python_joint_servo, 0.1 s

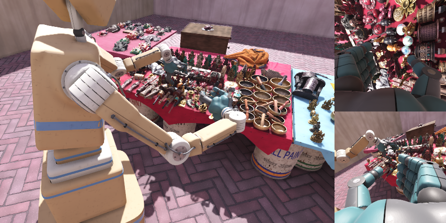R joints 50 16 62 100 -77 27, 696 6 650, 11 99 -7, 94 -13 -33, 42, tips 0 -36 180, 43 32 183, 14 32 183, -14 32 183, -43 32 183. L joints 42 40 79 22 -78 29, 748 492 548, 51 23 -83, -75 -35 -55, 101, tips 0 65 180, 43 -61 184, 14 -61 184, -14 -61 184, -43 -61 184. Torso joints 183. Camera 80 -767 1207, 35 74 -57, 91 -41 4
right.servo_j([0.875, 0.272, 1.077, 1.743, -1.348, 0.469])
right.gripper.move(0.042)
right.move_thumb(0.000, -0.036, 0.180)
right.move_index(0.043, 0.032, 0.183)
right.move_middle(0.014, 0.032, 0.183)
right.move_ring(-0.014, 0.032, 0.183)
right.move_little(-0.043, 0.032, 0.183)
left.servo_j([0.729, 0.699, 1.376, 0.391, -1.353, 0.505])
left.gripper.move(0.101)
left.move_thumb(0.000, 0.065, 0.180)
left.move_index(0.043, -0.061, 0.184)
left.move_middle(0.014, -0.061, 0.184)
left.move_ring(-0.014, -0.061, 0.184)
left.move_little(-0.043, -0.061, 0.184)
torso.move(0.183)

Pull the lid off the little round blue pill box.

right.servo_j([0.875, 0.273, 1.076, 1.744, -1.350, 0.468])
right.move_thumb(0.000, -0.035, 0.180)
left.servo_j([0.778, 0.680, 1.257, 0.372, -1.280, 0.465])
